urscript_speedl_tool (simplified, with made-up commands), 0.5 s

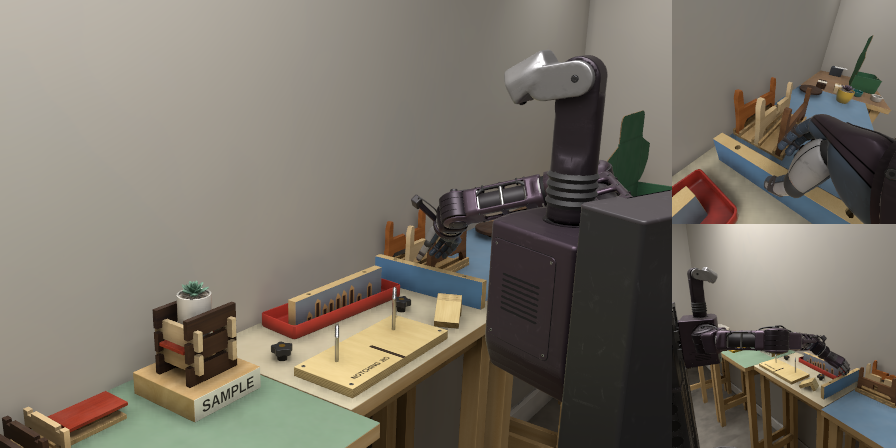R 204 542 1663, -45 84 30, 50 -5 87, 37, tips 12 15 105, 18 64 106, 3 64 105, -11 64 102, -23 66 92. Base. Camera 641, 0 28 96, 100 -1 0

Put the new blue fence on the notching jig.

speedl(in_tool([-0.017, 0.013, 0.012, -0.05, 0.00, 0.09]), a=5)
rq_move(137)
set_thumb([0.000, 0.000, 0.000])
set_index([0.000, 0.000, 0.000])
set_middle([0.000, 0.000, 0.000])
set_ring([0.000, 0.000, 0.000])
set_little([0.000, 0.000, 0.000])
set_base([0.000, 0.000, 0.000])
